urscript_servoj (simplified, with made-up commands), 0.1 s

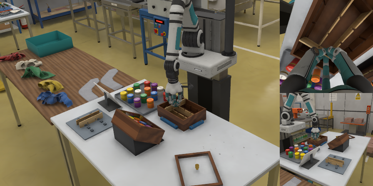R joints -21 19 139 5 24 40, 367 129 74, -4 2 -100, 91 -40 -5, 5, tips 0 -8 146, 9 -2 147, 5 8 147, -9 10 145, -13 -2 146. Torso joints 758. Base. Camera 1522 1267 1044, -54 -69 -48, -75 66 -10
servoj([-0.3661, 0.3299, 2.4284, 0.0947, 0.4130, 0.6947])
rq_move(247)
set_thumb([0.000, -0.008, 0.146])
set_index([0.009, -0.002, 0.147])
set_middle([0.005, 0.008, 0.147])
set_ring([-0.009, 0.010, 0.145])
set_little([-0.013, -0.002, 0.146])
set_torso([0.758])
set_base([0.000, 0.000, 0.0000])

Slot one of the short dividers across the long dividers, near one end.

servoj([-0.3653, 0.3308, 2.4295, 0.0975, 0.4100, 0.6907])
rq_move(255)
set_thumb([0.000, 0.005, 0.138])
set_index([-0.011, 0.003, 0.133])
set_middle([-0.006, -0.008, 0.134])
set_ring([0.002, -0.003, 0.135])
set_little([0.005, 0.002, 0.135])
set_base([0.000, 0.000, 0.0001])
